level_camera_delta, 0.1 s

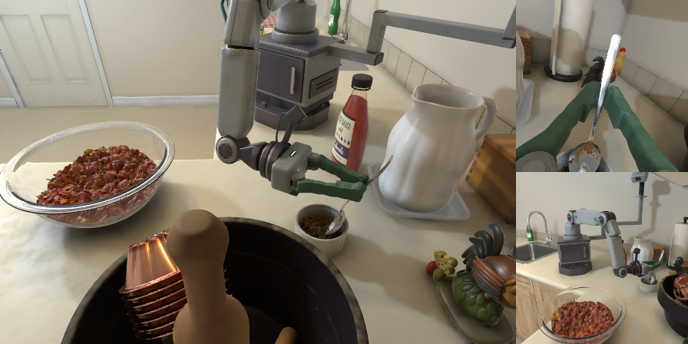R 147 296 370, 87 0 -50, -50 -2 -87, 7. Camera 432, 0 59 81, 100 -1 0

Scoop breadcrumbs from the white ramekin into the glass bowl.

R500500500500500500493
